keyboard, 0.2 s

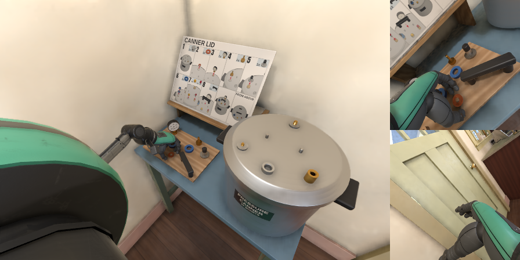R 549 324 -114, 41 16 90, 91 -6 -41, 96, tips 15 -12 123, 21 106 124, 4 106 125, -13 107 122, -28 104 102. L -147 582 475, 0 100 0, -76 0 -64, 41, tips 15 -18 124, 24 -75 125, 6 -75 125, -10 -40 66, -22 -39 60. Base. Head 38 38. Camera 606, -5 68 73, 100 7 0

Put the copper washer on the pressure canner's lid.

L> x5 thumb 0 -5 0 index 0 4 0 middle 0 5 0
